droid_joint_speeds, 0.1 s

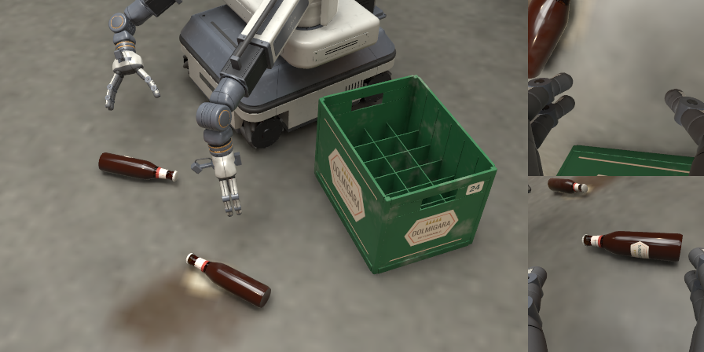R joints 7 60 58 70 -66 -9, 531 -18 163, 29 83 -47, 88 -43 -21, 126, tips 0 -75 146, 12 74 147, -12 74 147. L joints 30 75 87 -15 -68 40, 468 483 151, -2 26 -96, -42 -88 -23, 85, tips 0 55 146, 12 -47 147, -12 -47 147. Torso joints 11. Camera 987 1528 1436, -35 -60 -72, -86 52 -1

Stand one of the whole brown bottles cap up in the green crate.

[0.00, 0.00, 0.000, 0.00, 0.00, 0.00, 0.00, 0.000, 0.000, 0.000, 0.000, 0.000, 0.000, 0.000, 0.000, 0.000, -0.23, -0.09, 0.173, -0.47, 0.16, -0.32, 0.47, 0.000, -0.027, 0.000, 0.000, 0.032, 0.000, 0.000, 0.032, 0.000, 0.000]
